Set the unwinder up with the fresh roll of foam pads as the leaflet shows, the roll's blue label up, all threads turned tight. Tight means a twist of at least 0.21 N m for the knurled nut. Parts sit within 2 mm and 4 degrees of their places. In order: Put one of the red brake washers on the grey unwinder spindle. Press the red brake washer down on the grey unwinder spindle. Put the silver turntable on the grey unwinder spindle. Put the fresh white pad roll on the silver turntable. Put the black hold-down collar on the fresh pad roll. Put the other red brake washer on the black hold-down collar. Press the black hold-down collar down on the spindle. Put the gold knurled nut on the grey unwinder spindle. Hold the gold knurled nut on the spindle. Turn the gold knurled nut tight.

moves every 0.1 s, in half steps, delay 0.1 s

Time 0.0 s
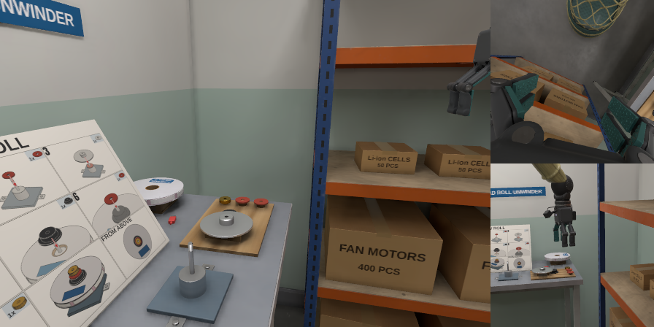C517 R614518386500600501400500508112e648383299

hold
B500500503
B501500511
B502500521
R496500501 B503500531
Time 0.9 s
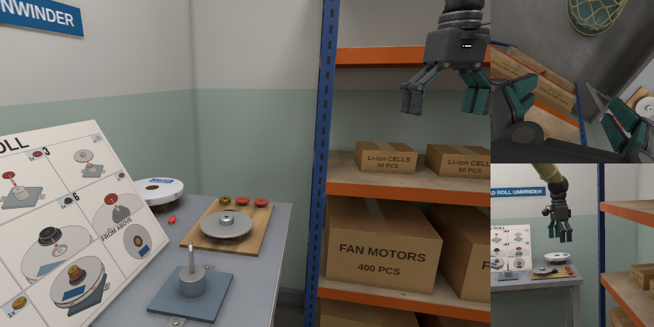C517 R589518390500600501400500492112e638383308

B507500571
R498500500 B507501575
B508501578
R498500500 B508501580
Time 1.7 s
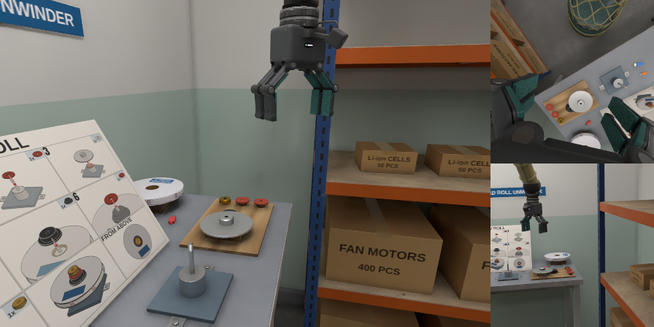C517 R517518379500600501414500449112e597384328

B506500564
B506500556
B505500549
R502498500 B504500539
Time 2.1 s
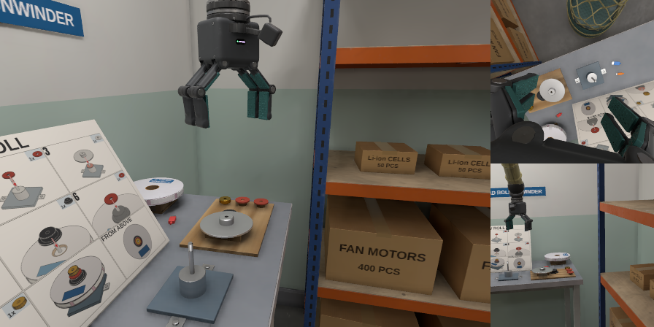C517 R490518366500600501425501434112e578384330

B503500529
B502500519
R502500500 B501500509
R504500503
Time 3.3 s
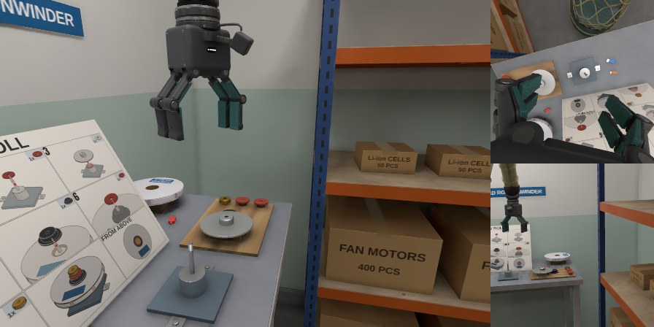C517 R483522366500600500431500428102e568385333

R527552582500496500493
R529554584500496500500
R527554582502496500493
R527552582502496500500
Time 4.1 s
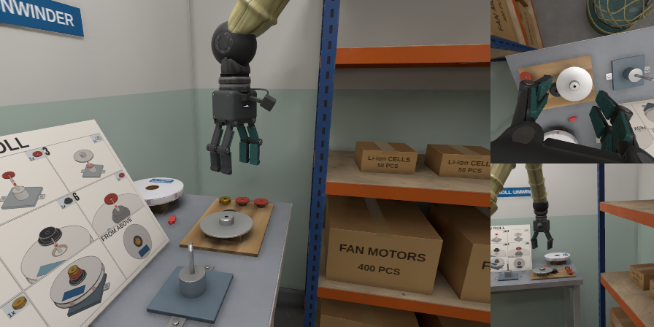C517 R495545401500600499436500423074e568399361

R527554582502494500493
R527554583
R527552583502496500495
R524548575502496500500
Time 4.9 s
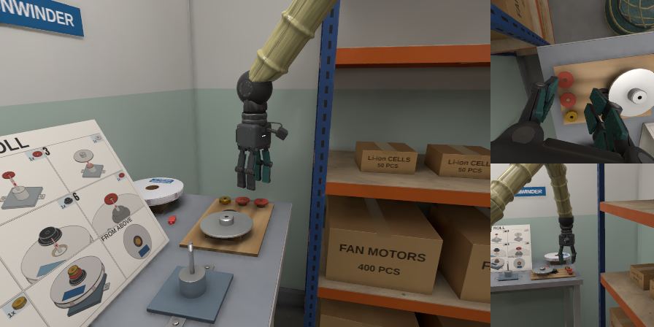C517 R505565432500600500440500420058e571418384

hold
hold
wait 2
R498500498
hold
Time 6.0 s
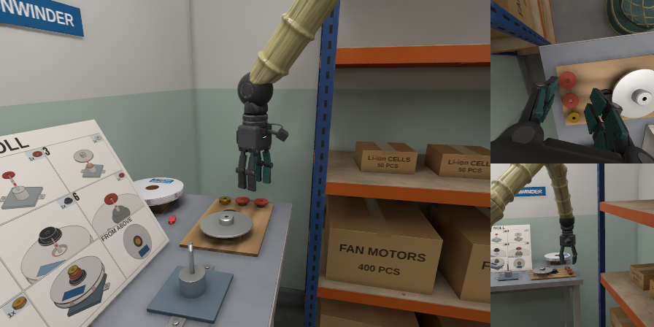C517 R505566432500600500442500419058e571419386

R519544505500482500500
R515540505500484500500
R508530501
R502522500500498500500
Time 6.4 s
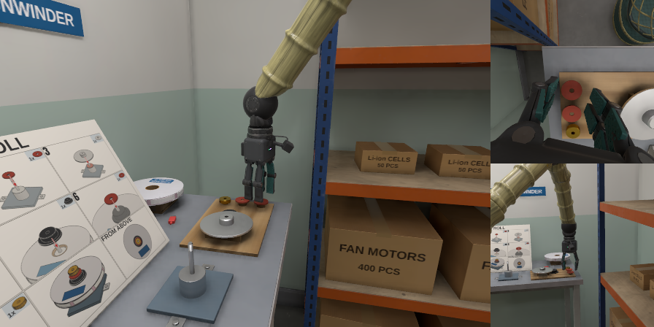C517 R509575434500600500451500413058e572424390

R502520498
R500512500
hold
hold
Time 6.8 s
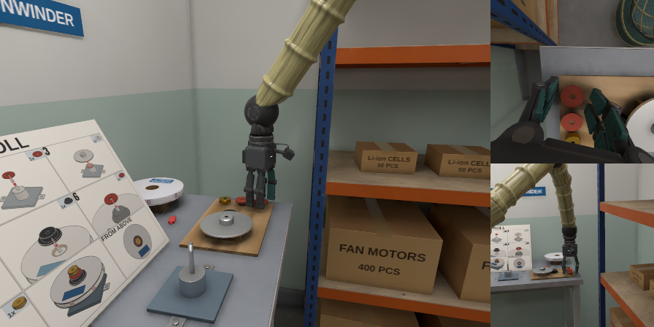C517 R509579434500600500452500412058e571427392

R500498498500500500471
hold
hold
R498498500
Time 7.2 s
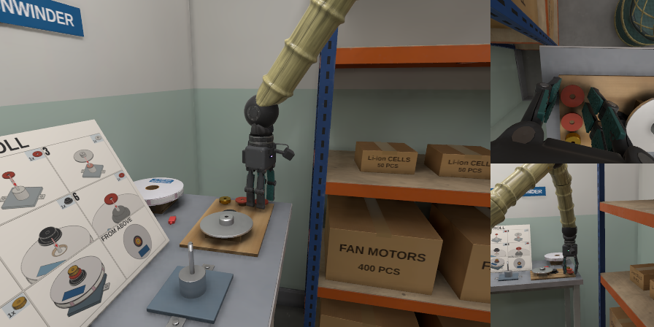C517 R509579434500600500452500412039e571427392

hold
hold
hold
R500486500
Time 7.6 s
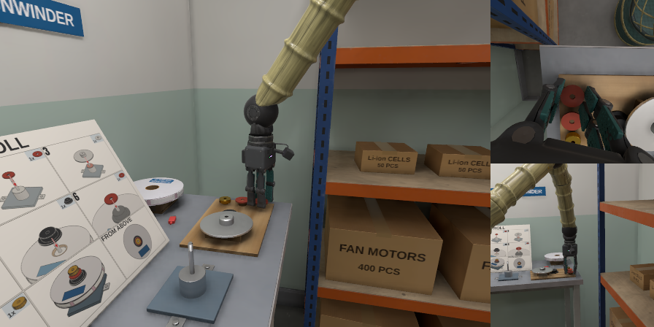C517 R509579434500600500452500412037e571427392

R500468500
R500440498e531468487
R499420494
R491412478500504500500
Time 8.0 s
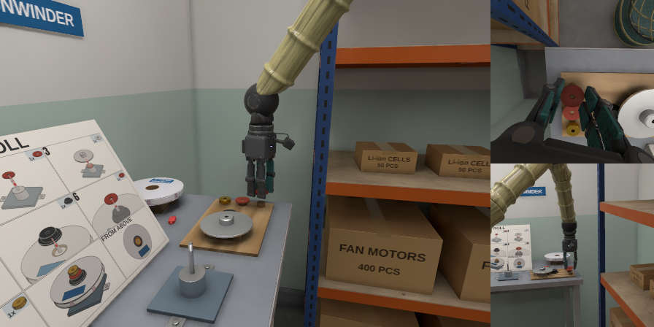C517 R509570434500600500452500412037e574423390

R481420458500512500500
R468448434500524500500
R460478412498534498500
R455496403498538498500
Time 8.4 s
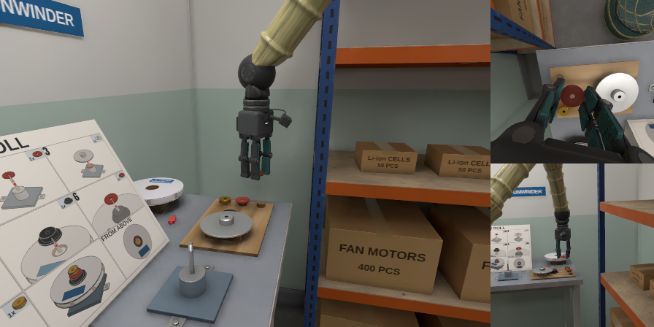C517 R504556423500600500441500419037e575411380

R454500401500536500500
R454500397500536500500
R454500397498538500500e440480431
R452500399498538500500e445484430
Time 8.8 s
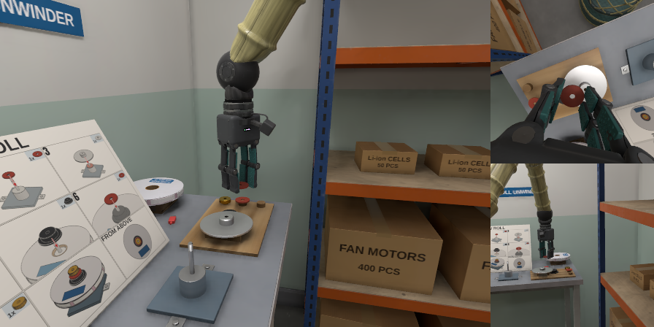C517 R494556401500600501421501439037e560405363

R452502397498536500500e442486423
R452502397500536500500e442488419
R454500399500536500500e447490418
R457500406500534502500
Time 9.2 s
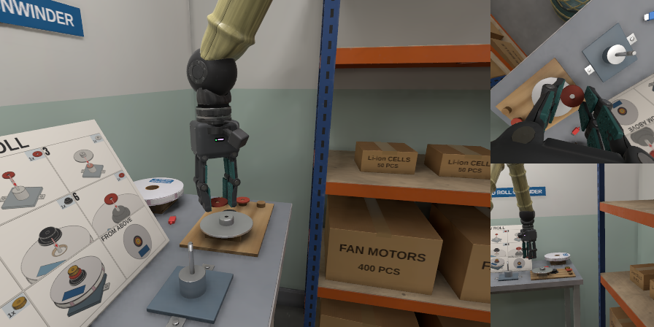C517 R484556379501600500407501464037e547401346

R461502415498532502500
R472502439498522500500
R484500465498512500500
R492498485498506500500
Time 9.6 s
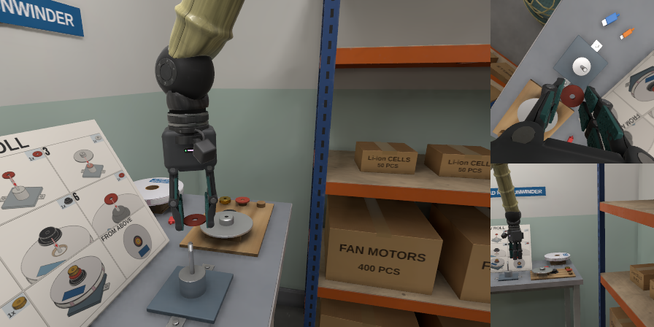C517 R476556363501600500401501483037e538401330

R499498496
hold
hold
hold
R500500500
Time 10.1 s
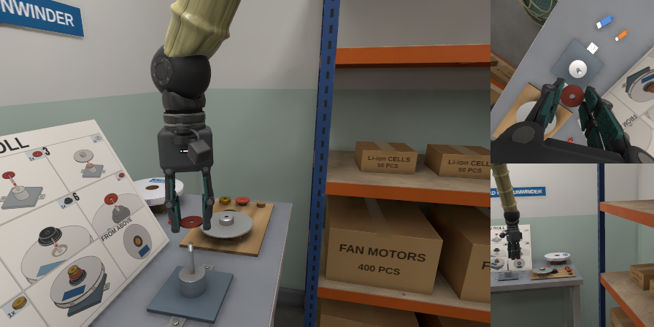C517 R476556362501600499401501485037e537400329

hold
R500500500
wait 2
R502500488
R504500476
R505502460
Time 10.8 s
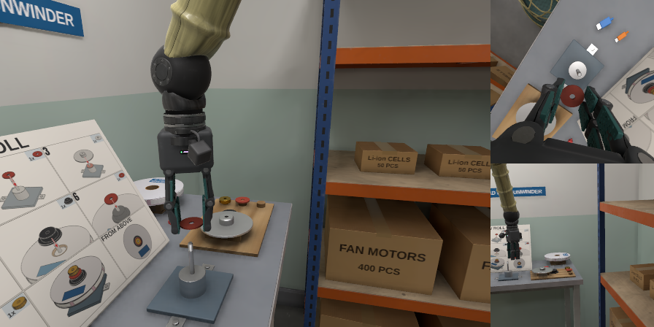C517 R476556360501600499401500485037e537400327

R506504452
R504508464
R501510482
R501514494
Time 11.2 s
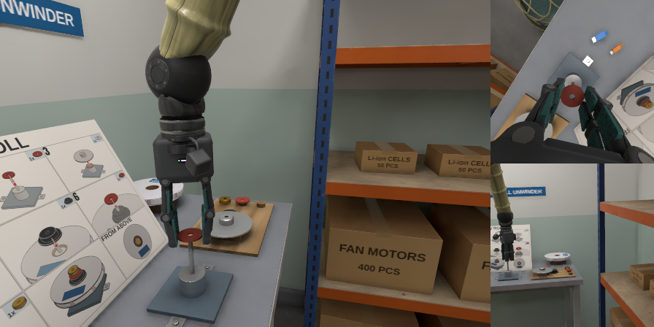C517 R477557353501600500401501485037e536399323

R500514498
R500512498
R500512498
R500508500
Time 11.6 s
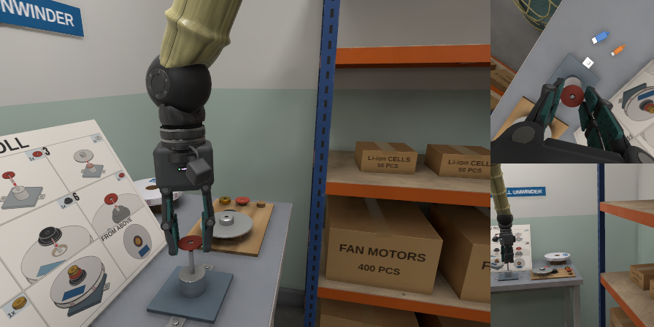C517 R477560352501600499401500485037e534401324

hold
hold
hold
R500510500
R500522500
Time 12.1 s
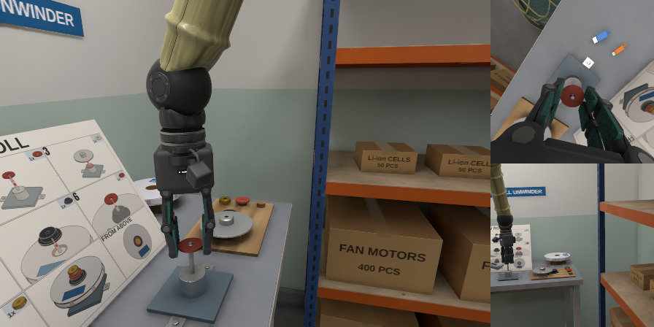C517 R477561352501600499401500485037e534401324

R500532500
R500538500502500502500
R500540500
R500534500
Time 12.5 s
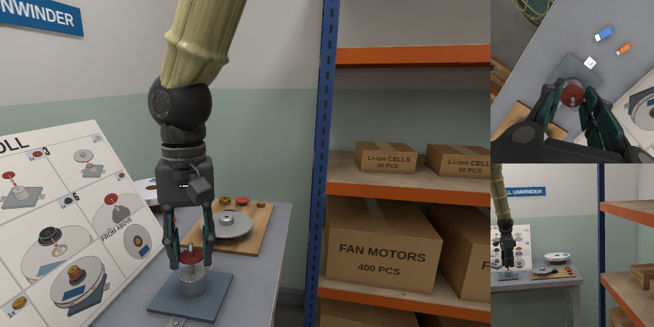C517 R477567352500600500401500485037e530405326

R500524500
R500516500
hold
hold
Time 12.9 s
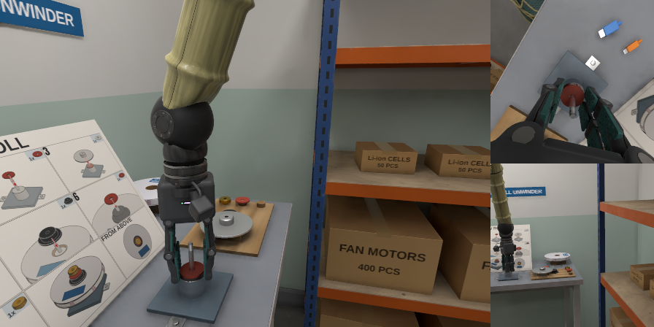C517 R477573352500600500401500485037e527408327

R500508500500500500519
hold
hold
hold
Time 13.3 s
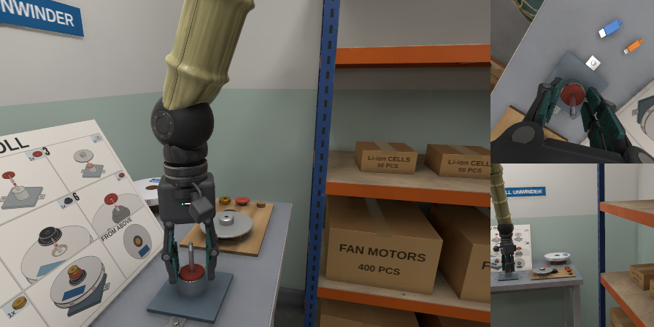C517 R477573352500600500401500485055e526409327

R500498498
hold
hold
R500488500
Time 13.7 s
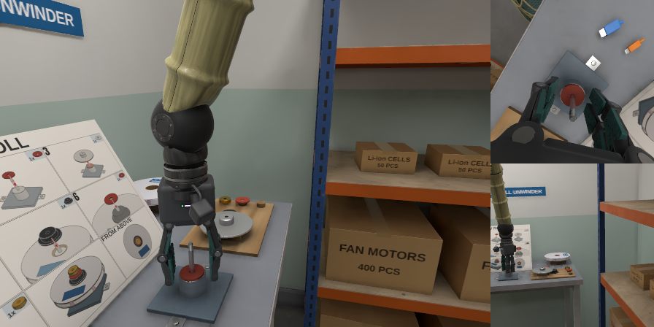C517 R477574352500600500401500485056e526409327

R500472498
R500450498
R502432502
R505426521500504500500
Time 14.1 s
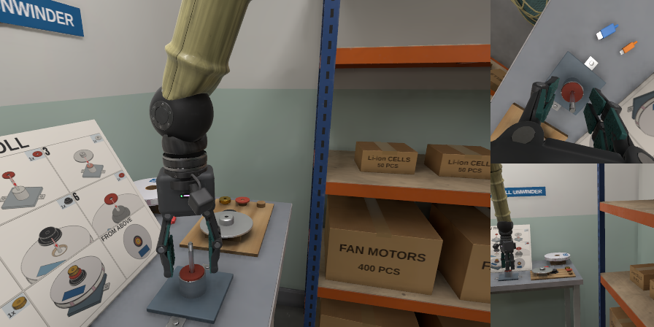C517 R477568352500600500401500485056e530405325

R509436544498508500500
R515470569498512500500e530490537
R520506586500516500503e512512553
R520524597500518498500e500522559
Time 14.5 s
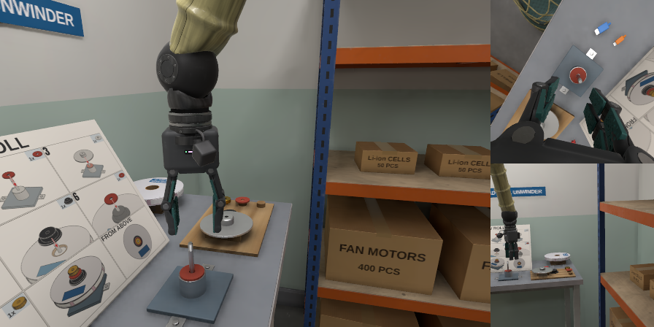C517 R479555361499600500401499490056e538399327

R520524597500518498500
R523522595502518500500
R525524595502518500500
R522522589502516500500
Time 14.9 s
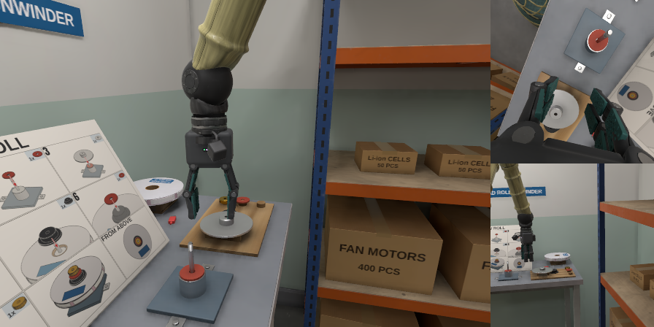C517 R484560381500600499400500504059e539404340

R516518576502514500500
R510512550502510500500
R507506530
R504504513502502500500
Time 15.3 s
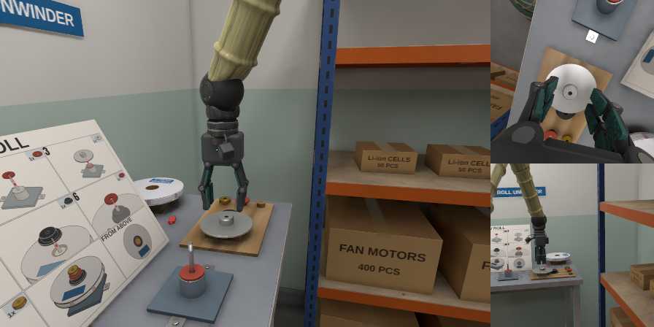C517 R488564398500600500401500514059e539409350

hold
hold
hold
hold
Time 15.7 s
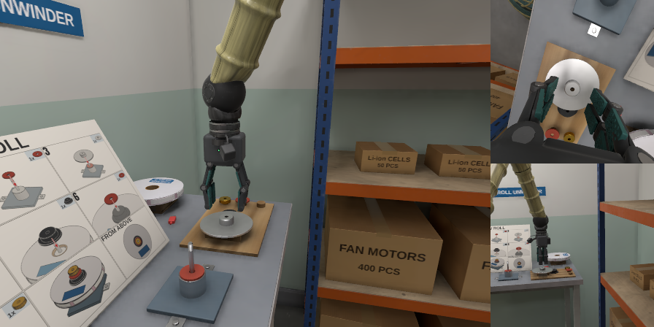C517 R488565399500600500401500515059e539410351

R498498500
hold
hold
hold
R500510498500500500495
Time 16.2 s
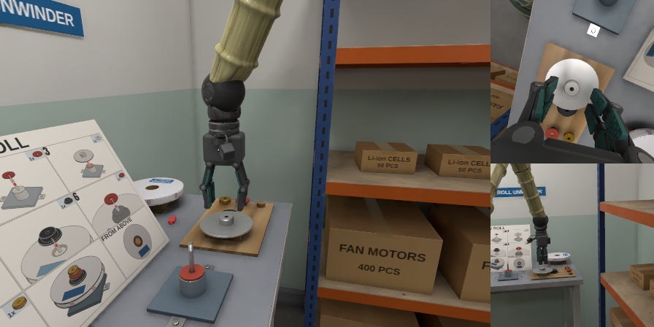C517 R488565399500600501401500515059e539410350

R500522498498500500491
R500530498
R500532500
R500530498
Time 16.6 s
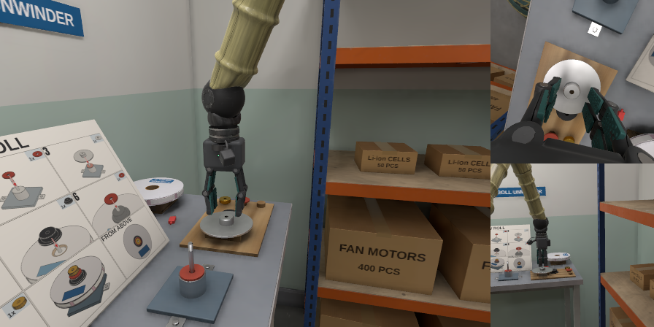C517 R488569399500600500401500515050e538412352

R502522500
R502512500
hold
hold
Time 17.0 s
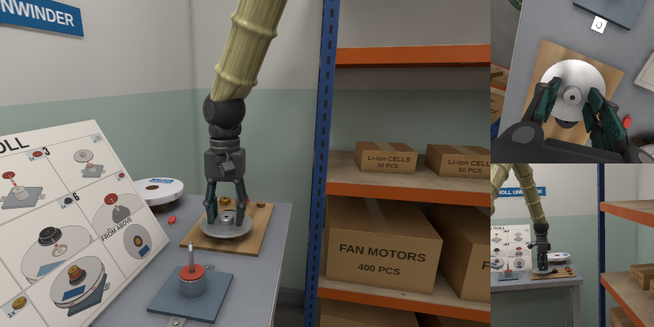C517 R488574399500600500401500515050e536415354

R498498500500500500470
hold
hold
hold
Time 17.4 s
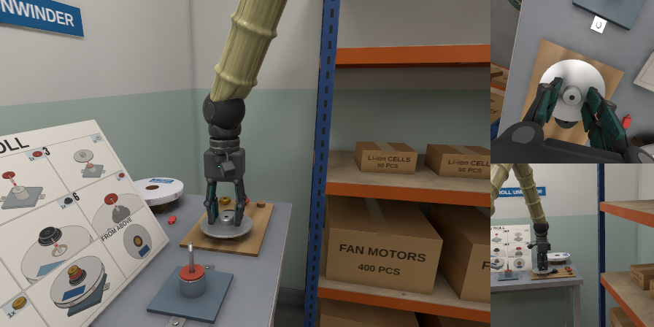C517 R488574399500600499401500515036e536415354

hold
R500500498
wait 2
R500488500
R500470500
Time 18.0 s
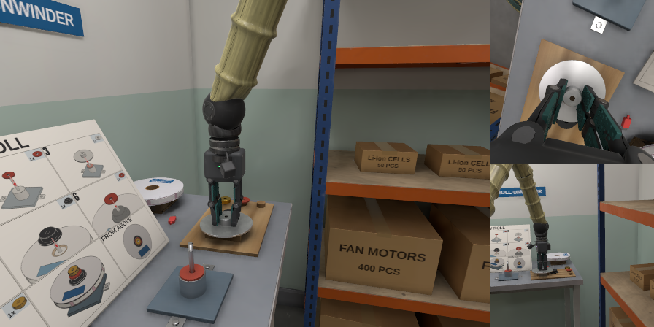C517 R488574399500600499401500515028e536415354

R498442498
R499420492
R498416473500506500500
R498430449500516500500
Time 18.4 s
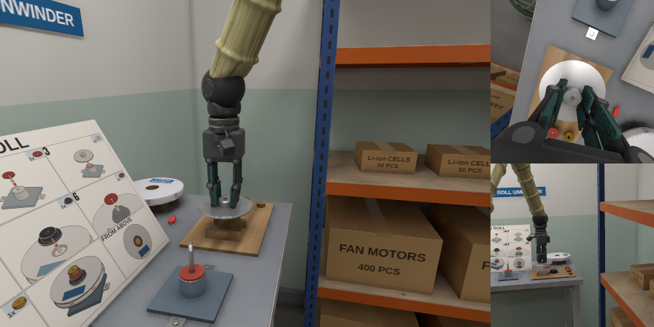C517 R488560398500600500401500515028e540408349

R493458422500526498500e499464423
R492486403500532498500e483476418
R492500401498532500500e477484419
R492502412498528500500e479488430
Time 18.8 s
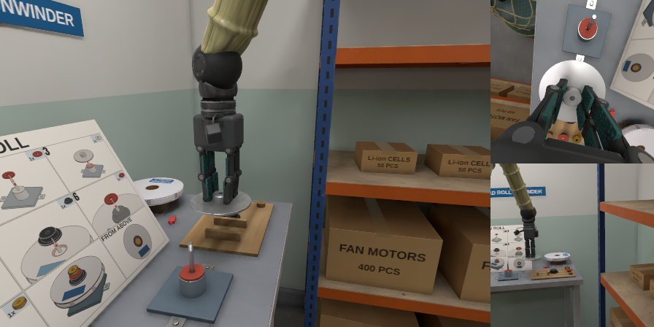C517 R487553381500600501406500535028e540400333

R494502436498520500500
R496500463500512500500
R499500482498506500500
hold
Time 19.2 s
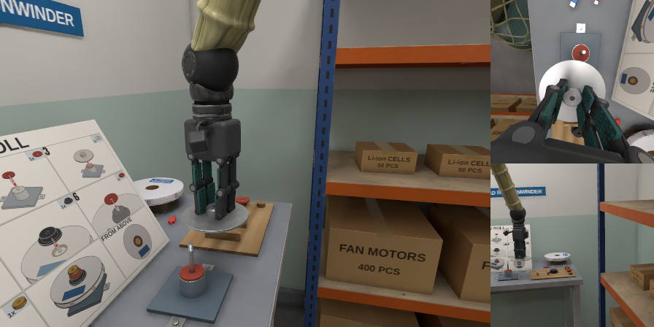C517 R486554368500600500412500547028e537398321

hold
hold
hold
hold
hold
